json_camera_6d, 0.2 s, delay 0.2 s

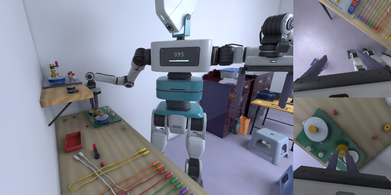R -428 80 1170, 3 95 31, -94 -8 34, 28. L 417 20 523, 3 95 32, -96 -6 27, 128. Base. Camera 515, -3 -95 -32
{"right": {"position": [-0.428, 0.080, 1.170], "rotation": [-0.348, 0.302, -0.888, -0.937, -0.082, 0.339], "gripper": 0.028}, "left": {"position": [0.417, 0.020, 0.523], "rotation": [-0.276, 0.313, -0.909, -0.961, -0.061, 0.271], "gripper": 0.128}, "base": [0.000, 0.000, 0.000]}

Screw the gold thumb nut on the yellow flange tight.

{"right": {"position": [-0.428, 0.079, 1.170], "rotation": [-0.340, 0.303, -0.890, -0.940, -0.079, 0.332], "gripper": 0.038}, "left": {"position": [0.417, 0.019, 0.524], "rotation": [-0.276, 0.313, -0.909, -0.961, -0.061, 0.271], "gripper": 0.128}, "base": [0.000, 0.000, 0.000]}
